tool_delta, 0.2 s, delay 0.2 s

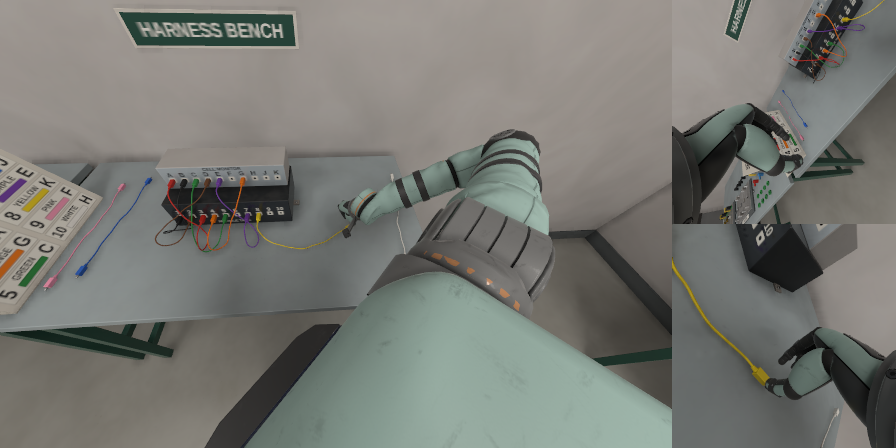R 55 587 465, 16 98 12, -56 -1 83, 15, tips 13 20 104, 13 59 106, 5 37 62. L -585 280 5, -25 97 -2, 8 0 -100, 15, tips 13 -20 104, 13 -59 105, 5 -36 62. Base. Head -49 51. Camera 633, 2 79 61, 100 -2 0

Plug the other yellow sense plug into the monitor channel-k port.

R506501528500500499501t500500500i500501499m500500500 L500500500500500500501t500501501i500500500m500499500 B500500500
